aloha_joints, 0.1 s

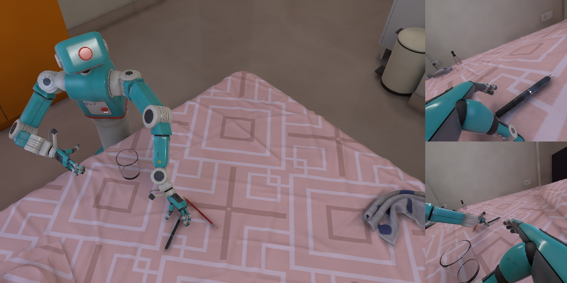R joints 62 33 -37 110 -91 52 -132, 395 24 145, -38 86 -35, 92 40 1, 63, tips 10 -25 70, 14 87 70, 2 88 71, -9 88 68, -20 83 54. L joints -63 142 30 58 41 -31 154, 562 354 16, 58 -6 -82, -36 -91 -19, 63, tips 10 10 80, 16 -70 82, 4 -69 82, -6 -26 44, -14 -26 39. Torso joints 17. Camera 1233 499 1181, -66 -2 -75, -3 100 -1
[-1.105, 2.475, 0.530, 1.006, 0.710, -0.534, 2.692, 1.00, 0.010, 0.010, 0.080, 0.016, -0.070, 0.082, 0.004, -0.069, 0.082, -0.006, -0.026, 0.044, -0.014, -0.026, 0.039, 1.077, 0.577, -0.641, 1.918, -1.594, 0.906, -2.303, 1.00, 0.010, -0.025, 0.070, 0.014, 0.087, 0.070, 0.002, 0.088, 0.071, -0.009, 0.088, 0.068, -0.020, 0.083, 0.054, 0.017]

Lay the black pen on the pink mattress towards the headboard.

[-0.971, 2.376, 0.564, 1.194, 0.682, -0.634, 2.624, 1.00, 0.010, 0.004, 0.082, 0.016, -0.071, 0.082, 0.004, -0.069, 0.082, -0.006, -0.026, 0.044, -0.013, -0.026, 0.039, 1.080, 0.578, -0.640, 1.922, -1.595, 0.907, -2.297, 1.00, 0.010, -0.025, 0.070, 0.014, 0.088, 0.070, 0.002, 0.088, 0.071, -0.008, 0.088, 0.069, -0.020, 0.083, 0.054, 0.016]
